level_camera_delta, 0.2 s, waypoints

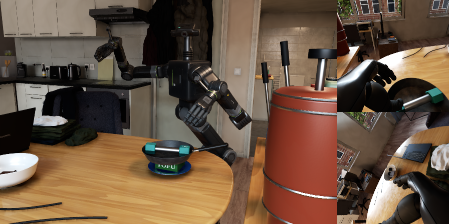R -372 -7 1676, 38 20 -90, -88 38 -28, 96, tips 15 -12 123, 21 106 124, 4 106 125, -13 107 122, -28 104 102. L 90 286 1191, -59 80 -4, 17 17 97, 43, tips 15 -18 125, 22 -76 126, 4 -76 126, -13 -76 122, -27 -78 109. Camera 1306, 0 21 98, 100 -1 0

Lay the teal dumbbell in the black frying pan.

R500500500 L514483499500500500500t500500500l500500500
